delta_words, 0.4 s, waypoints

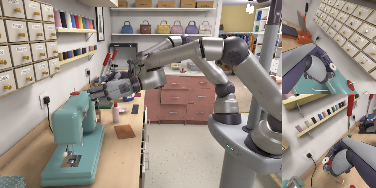R -204 281 1069, -76 46 -46, -52 1 86, 20, tips 17 34 137, 24 71 138, 6 70 138, -11 28 73. L -182 221 727, -86 31 41, 44 1 90, 24, tips 16 -29 137, 24 -70 138, 6 -70 138, -11 -29 72. Camera 1302, 0 30 95, 100 -1 0

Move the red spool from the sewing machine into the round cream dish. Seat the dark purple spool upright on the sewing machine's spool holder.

R right 35 down 71 away 95 tipaway 2 cw 7 tipright 3 close 15t500506498i500497499m500497499r500500500 L left 75 up 34 away 70 tipaway 3 cw 9 tipleft 4 close 15t501492498i500504499m500503499r500500500
